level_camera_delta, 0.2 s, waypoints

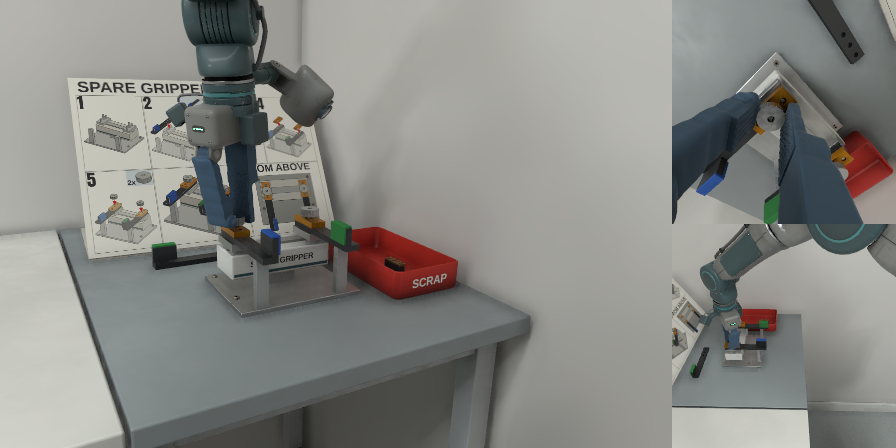R -122 179 696, 5 99 11, 48 -12 87, 24. Base. Camera 280, 1 26 96, 100 -3 0

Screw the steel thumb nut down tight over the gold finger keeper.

R503501497500535500476 B500500500
